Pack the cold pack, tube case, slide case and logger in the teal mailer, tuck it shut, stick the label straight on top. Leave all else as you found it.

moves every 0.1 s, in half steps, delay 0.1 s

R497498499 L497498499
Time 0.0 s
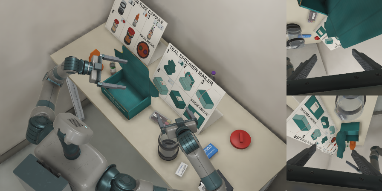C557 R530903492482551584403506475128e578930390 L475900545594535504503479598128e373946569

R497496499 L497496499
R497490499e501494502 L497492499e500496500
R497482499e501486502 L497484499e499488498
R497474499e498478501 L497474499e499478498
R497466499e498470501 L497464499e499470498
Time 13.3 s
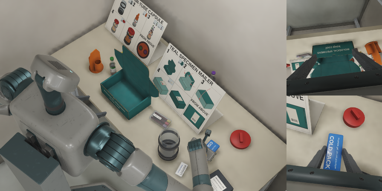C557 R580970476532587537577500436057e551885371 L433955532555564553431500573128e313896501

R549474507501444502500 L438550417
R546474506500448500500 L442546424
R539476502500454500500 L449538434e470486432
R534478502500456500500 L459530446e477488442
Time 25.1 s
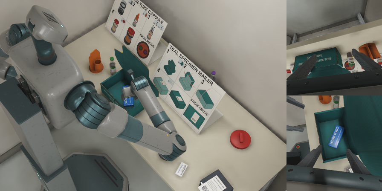C557 R481948542480591536593506537088e529890440 L423967564566564539450500586128e303891560

R591526405496460499500
R602528425497460497500
R611528445500460494500
R611526473502462493500
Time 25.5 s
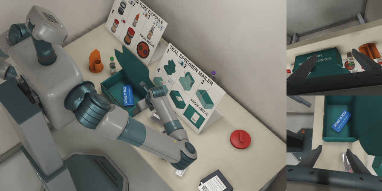C557 R496952525473592527581507558088e537879426 L423967564566564539450500586128e303891560

R606524495503464491500
R589520515503468491500
R571516523503474489500
R542510520
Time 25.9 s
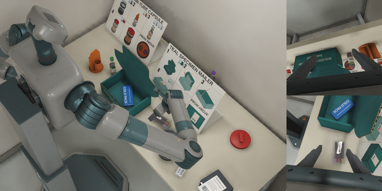C557 R515957523471593522567503574088e541873426 L423967564566564539450500586128e303891560

R520506508503492495500
R504500501501498497500
hold
hold
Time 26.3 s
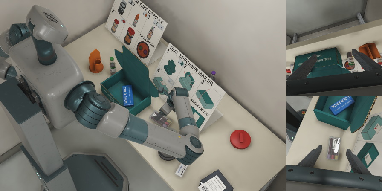C557 R520958525472594521561500579088e542872429 L423967564566564539450500586128e303891560

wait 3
R498500501
hold
R498500501
hold
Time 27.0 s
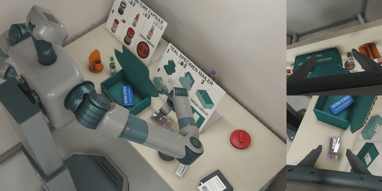C557 R520959525473594521561500579088e542872429 L423967564566564539450500586128e303891560

hold
R492528502
R488558508500498500500
R484580509
R484580509
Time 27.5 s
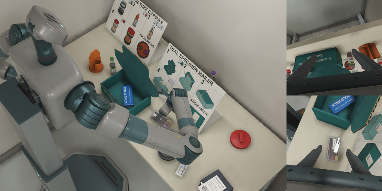C557 R519963526473594521561500579088e540875431 L423967564566564539450500586128e303891560

R486568509
R489556506
R493538504
R494526502
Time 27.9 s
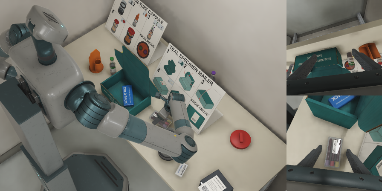C557 R517975528472594521560500580088e536881435 L423967564566564539450500586128e303891560

hold
hold
hold
R499498498500500500460
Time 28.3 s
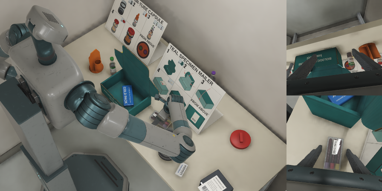C557 R517979528473594521561500580088e535883436 L423967564566564539450500586128e303891560

R499498498500500500460
R499498498500500500460
R500498500500500500460
R500498500500500500490
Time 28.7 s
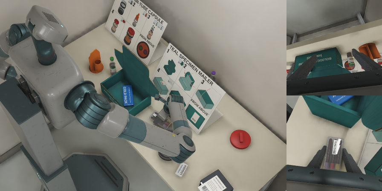C557 R517979528472594521561500580057e535883436 L423967564566564539450500586128e303891560

R499498498500500500490
R499498498500500500490
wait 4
R497474499501500497500 L502492512490492503500
R497448499501502497500 L504486526481484506500
R489418497501514497500 L505474542471476509500
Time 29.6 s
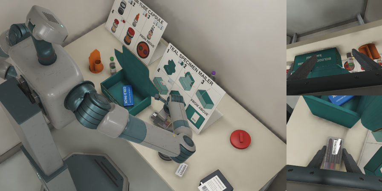C557 R517977528473594521561500580057e535882436 L424966565565566539448502585128e303891560

R477402495500526500500 L503466549464470512500
R459404490501536502500 L501456554458464514500
R443416487501542502500e504488461 L499448555454462515500
R426432484501544502500 L496442554454460515500
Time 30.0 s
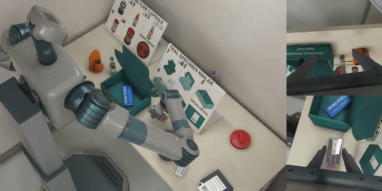C557 R513961527478594525572499569057e538878430 L424960574553578534432515572128e307891570

R415444483501546502500 L494438554454460515500
R405452485501546502500 L496436554454458515500
R397460487501548502500 L496434554454458515500
R391464493500550500500 L498432553452456513500
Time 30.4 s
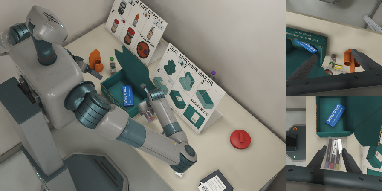C557 R498952525485594531588499547057e536880424 L424950584539589522416525548128e313888583

R386470497500554500500 L499430555452454513460
R383474508500560500500 L504430558452452513460e551482561
R384480519501566502500 L510432558452452513460
R396484536501570502500 L519436559452450513480
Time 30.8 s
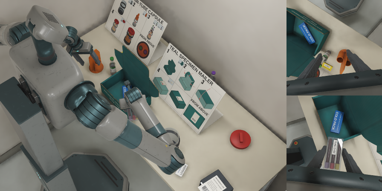C557 R479947525495594534599499516057e525893428 L424938594527596505405526515088e321884596

R411490550500572500500 L528442560451450512500
R436496569500572500500 L537452562453448511500
R459502582500572500500 L546462563452448509500
R488508600500570500500 L555476566454448508500
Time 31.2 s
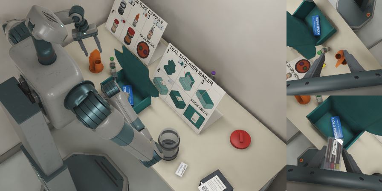C557 R465946535509594533596500473057e503909443 L429929605522596485404518479068e331883604

R510514610500568500500 L566490569454448507500e590526517
R530518612502562499500 L577508570455448504500
R542522604502556499500e451496596 L586524571454446502500
R543522589502544499500 L589544572456448500500
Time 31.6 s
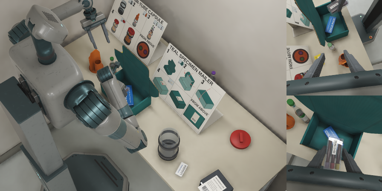C557 R466949554521594526578499438057e486915462 L441928618526590465416504447068e346887607

R542518572502534499500 L588560570460450498500
R527510544502520499500 L583578568473464494500
R514504518 L572590565487478492500
L555600560501492489500
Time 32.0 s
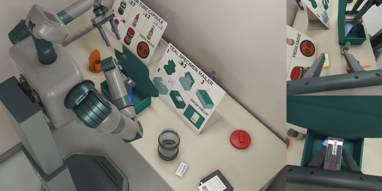C557 R472952566526594521565499424057e481913473 L456939630538580453432490427068e363891608

L541600554511502488500
R501498497 L523592545515506489500
L509578535514506491500
L500552521
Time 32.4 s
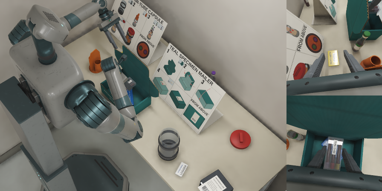C557 R473952566527594522564500424057e481913474 L463955639543578454431496428068e376892608

L499526509508500498500
hold
L497500499504500501500
hold
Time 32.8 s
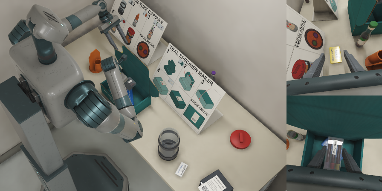C557 R473952566526594522564500424057e481913474 L463960641545578457431500428068e378892607

hold
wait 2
R501498496 L501496496
hold
hold
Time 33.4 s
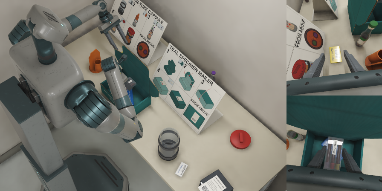C557 R473952566526594522565500424057e481913474 L463960641544579457430500428068e378892607

L501496496
hold
L499496496
hold
R504508501
R513528508
R516554512
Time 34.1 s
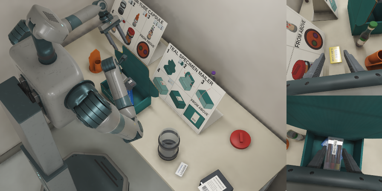C557 R473953566526594522565500424057e481913474 L463960641544579457430500428068e378892607

R513576508
R505584503
R501580497e495506485
R499564496
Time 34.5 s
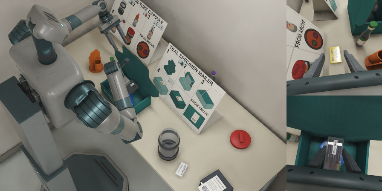C557 R476964568527594521564499423057e480914472 L463960641544579457431500428068e378892607

R501544496
R499524498
hold
R497502499502500499513
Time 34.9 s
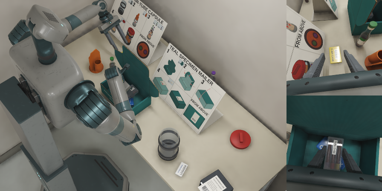C557 R476974568527594522564500424057e480915471 L463960641544579457431500428068e378892607

hold
hold
hold
hold
hold
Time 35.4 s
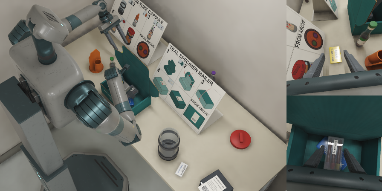C557 R475974568527594523564500424070e479915470 L463960641544579457430500428068e378892607

R498476494499500503500 L507526489
R495450491 L515554482
R493420490 L520574477
R493404485502498499500e516492510 L522572476
R501400483511492494500e528494489 L519562479
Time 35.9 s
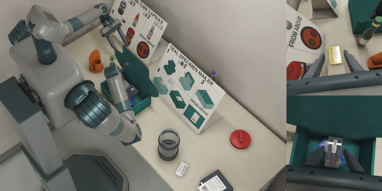C557 R475967567526594522565500424070e480915471 L465968639544579457430500428068e382893605

R513408477522486489500e543498459 L515548482
R540424460533482479500e560500413 L511534488
R560436445541480470500e573498380 L507522489502500499460
R568446438541484464500e568494371 L504510492502498499460
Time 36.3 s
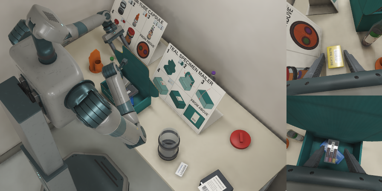C557 R477952564529589534570504428070e486914464 L468978637544579457430500428068e388894603

R561450442536488461500e553490384 L501504496500498500460
R547458456529492465500 L499504496500500500490
R536466467522494470500 L499504496500500500490
R523478480514496479500 L499504496502500499490
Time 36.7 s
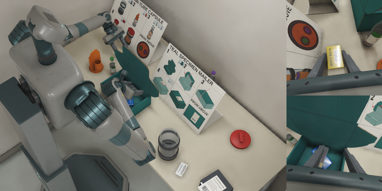C557 R487943554543572554576504435070e496913444 L469978636545578457431500428055e389894603

hold
hold
hold
R499498498
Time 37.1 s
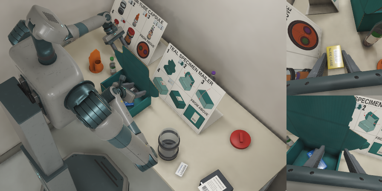C557 R490940552548565559577500437070e497912439 L469978636545578457431500428055e389894603

hold
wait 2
R501498479499490490500 L499476496
R504498459495478478500 L497450499500494500500
R505496437493466465500 L499436504500476500500
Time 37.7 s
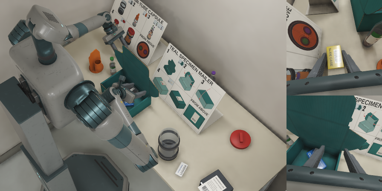C557 R490940550548564560579498439070e498912438 L469977636545579458431500428055e388895603

R504494429493458458500e560458424 L497440509500456500500
R502494428491456452500e562454425 L493448517500442500500
R502494434490456449500 L490446526499436498500
R502494442489456447500 L486442534499434498500
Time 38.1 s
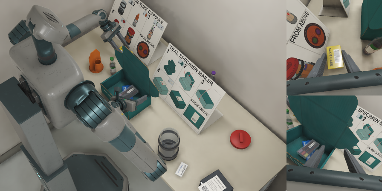C557 R491939539548555569588474460070e507906425 L468967639553579471451500413055e375899600

R502492449487458445500 L483438537499434498500
R500492454486460444500 L479432540499434498500e444520463
R497492459484462444497 L477430541499436498500e457518464
R497492463484462444500 L474424542499436498500e468518466
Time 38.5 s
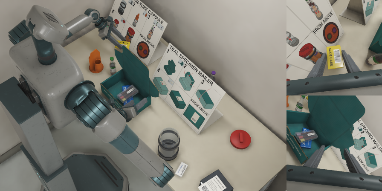C557 R491938530546545576581443485070e514899415 L465957645561579493489500401055e362903594

R498492469482464443500 L472422543499436498500
R498494475480466444500e531472492 L472416543500434500500
R498494480477468442500e528476502 L471412541500434500500
R497494484475468443500e527476506 L470414537500436500500
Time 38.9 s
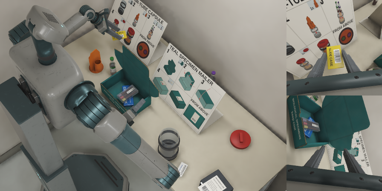C557 R491937525543539581558419508067e519894412 L461943653559579517527500404055e357906588

R496494489473468443500e526480510 L469420533500440500500
R496496493471470444500e525482517 L471430526500448500500
R496496499470470445500e524484524 L475442521500458500500
R495498504468470445500 L483464514500472500500
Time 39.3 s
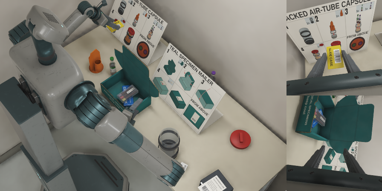C557 R490937524541538583524408531067e523890413 L456930659550579536558500419055e360908585

R496500508466470448500 L492482507
R495500510463470449500e528486548
R496502514461470452500e529486558 L499496498
R496502520459470452500e530484568
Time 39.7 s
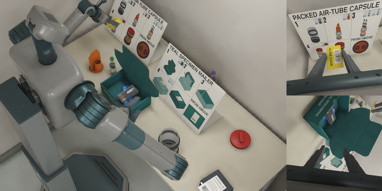C557 R490937525539543581488415551067e527888418 L454927660547579540565500424055e363909584

R497504524457470453500e529484577
R497504528454468456500
R496506533453466458500
R498506539454466460500
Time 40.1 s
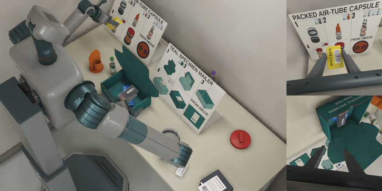C557 R489938530538553576456438565067e532885431 L454927660547579540565500424055e363909584

R497508543452464463500e529460615
R498508551452462467500
R498508558452462469500
R496508560453462473500
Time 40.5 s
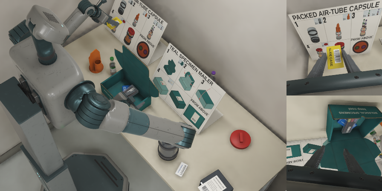C557 R489939538535565567431469566067e537879449 L454927660547579540565500424055e363909584

R496508558457462476500
R496506554463466483500
R496504547470472486500
R497502530480482492500
